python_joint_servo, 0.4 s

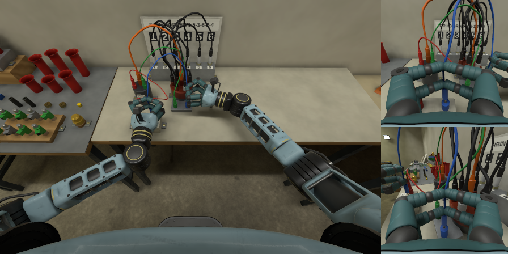R joints 35 16 -41 63 130 -44 -9, 597 27 110, 35 94 0, 94 -35 0, 0, tips 19 -5 109, 19 7 110, -19 6 110, -19 -6 110. L joints 12 41 -54 118 122 58 1, 527 149 132, 100 -1 0, -1 -100 0, 0, tips 19 5 109, 19 -7 109, -19 -6 109, -19 5 109. Torso joints 736. Base. Head 0 57. Camera 124 1 573, 54 0 -84, 0 -100 0
right.servo_j([0.611, 0.287, -0.715, 1.097, 2.277, -0.773, -0.161])
right.gripper.move(0.000)
right.move_thumb(0.019, -0.005, 0.109)
right.move_index(0.019, 0.007, 0.110)
right.move_middle(-0.019, 0.006, 0.110)
right.move_ring(-0.019, -0.006, 0.110)
left.servo_j([0.203, 0.721, -0.950, 2.058, 2.126, 1.007, 0.025])
left.gripper.move(0.000)
left.move_thumb(0.019, 0.005, 0.109)
left.move_index(0.019, -0.007, 0.109)
left.move_middle(-0.019, -0.006, 0.109)
left.move_ring(-0.019, 0.005, 0.109)
torso.move(0.736)
base.move(0.000, 0.000, 0.000)
head.move(0.002, 0.993)

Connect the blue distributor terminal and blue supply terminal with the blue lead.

right.servo_j([0.611, 0.272, -0.710, 1.067, 2.278, -0.785, -0.180])
right.move_thumb(0.019, 0.000, 0.106)
right.move_index(0.019, 0.000, 0.105)
right.move_middle(-0.019, -0.001, 0.105)
right.move_ring(-0.019, 0.000, 0.105)
left.servo_j([0.199, 0.714, -0.953, 2.044, 2.113, 1.004, 0.039])
left.move_thumb(0.019, -0.003, 0.103)
left.move_index(0.019, 0.004, 0.101)
left.move_middle(-0.019, 0.004, 0.101)
left.move_ring(-0.019, -0.005, 0.101)
head.move(-0.001, 0.993)
